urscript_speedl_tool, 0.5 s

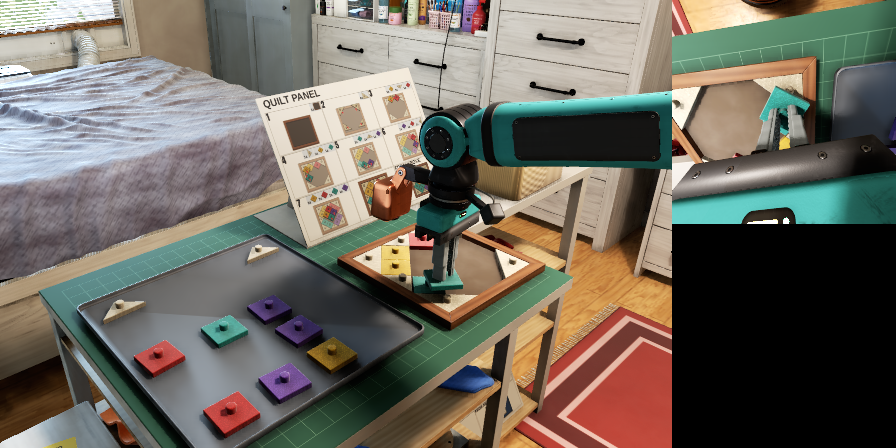R 169 491 802, -1 100 -1, -68 -1 -73, 13. Camera 1411, 0 45 89, 100 1 0

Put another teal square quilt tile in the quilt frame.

speedl(in_tool([0.008, -0.069, 0.018, 0.00, 0.00, 0.25]), a=5)
rq_move(233)
